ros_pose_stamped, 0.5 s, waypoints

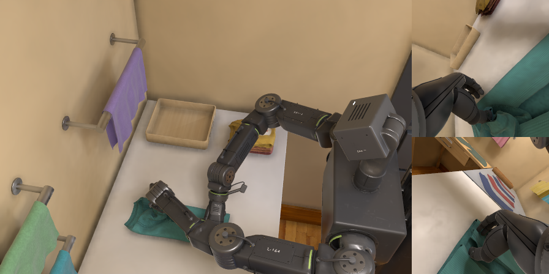R 424 -26 825, 0 4 -100, 0 100 4, 34, tips 13 16 104, 18 63 105, 3 63 106, -11 63 102, -23 65 92. L 644 -88 834, 25 7 -97, -9 99 5, 34, tips 13 -16 105, 18 -63 105, 4 -63 105, -10 -63 102, -23 -64 92. Base. Camera 322 707 2121, 13 -65 -75, -98 -19 0
right_pose: {position: {x: 0.4242, y: -0.0262, z: 0.8246}, orientation: {x: -0.002, y: -1.000, z: -0.021, w: 0.001}}
right_gripper: {position: 0.0343}
right_thumb: {thumb_x: 0.0130, thumb_y: 0.0159, thumb_z: 0.1042}
right_index: {index_x: 0.0176, index_y: 0.0627, index_z: 0.1054}
right_middle: {middle_x: 0.0033, middle_y: 0.0628, middle_z: 0.1056}
right_ring: {ring_x: -0.0108, ring_y: 0.0630, ring_z: 0.1024}
right_little: {little_x: -0.0234, little_y: 0.0645, little_z: 0.0920}
left_pose: {position: {x: 0.6437, y: -0.0880, z: 0.8344}, orientation: {x: -0.043, y: 0.990, z: 0.032, w: 0.128}}
left_gripper: {position: 0.0345}
left_thumb: {thumb_x: 0.0128, thumb_y: -0.0157, thumb_z: 0.1046}
left_index: {index_x: 0.0176, index_y: -0.0627, index_z: 0.1052}
left_middle: {middle_x: 0.0036, middle_y: -0.0628, middle_z: 0.1052}
left_ring: {ring_x: -0.0104, ring_y: -0.0633, ring_z: 0.1019}
left_little: {little_x: -0.0233, little_y: -0.0644, little_z: 0.0919}
base: {forward: 0.0000, left: 0.0000, turn_left: 0.000}

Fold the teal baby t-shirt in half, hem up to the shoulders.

right_pose: {position: {x: 0.4250, y: -0.0541, z: 0.8328}, orientation: {x: -0.012, y: -1.000, z: -0.003, w: 0.000}}
right_thumb: {thumb_x: 0.0129, thumb_y: 0.0155, thumb_z: 0.1045}
right_index: {index_x: 0.0172, index_y: 0.0631, index_z: 0.1050}
right_middle: {middle_x: 0.0033, middle_y: 0.0632, middle_z: 0.1054}
right_ring: {ring_x: -0.0106, ring_y: 0.0628, ring_z: 0.1021}
right_little: {little_x: -0.0232, little_y: 0.0644, little_z: 0.0918}
left_pose: {position: {x: 0.6436, y: -0.1084, z: 0.8400}, orientation: {x: -0.073, y: 0.991, z: -0.006, w: 0.111}}
left_thumb: {thumb_x: 0.0129, thumb_y: -0.0150, thumb_z: 0.1045}
left_index: {index_x: 0.0176, index_y: -0.0630, index_z: 0.1052}
left_ring: {ring_x: -0.0106, ring_y: -0.0626, ring_z: 0.1017}
left_little: {little_x: -0.0231, little_y: -0.0646, little_z: 0.0922}
base: {forward: -0.0002, left: 0.0000, turn_left: 0.000}
